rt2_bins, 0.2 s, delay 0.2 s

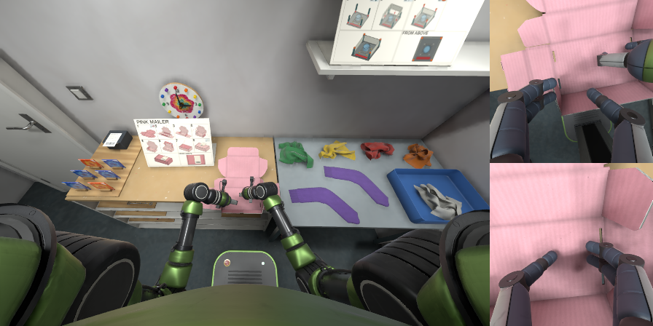R 455 -29 822, 30 -5 -95, -1 -100 5, 43, tips 0 -30 145, 12 30 146, -12 30 147. L 399 97 900, 32 -10 -94, -27 -96 1, 45, tips 0 32 145, 12 -30 146, -12 -30 146. Base. Camera 99 1 1687, 55 1 -83, 1 -100 0

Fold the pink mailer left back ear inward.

0 128 128 128 128 128 128 160 128 128 128 128 128 128 128 128 128 161 144 119 119 125 113 166 128 128 128 128 128 128 128 128 128 128 128 128
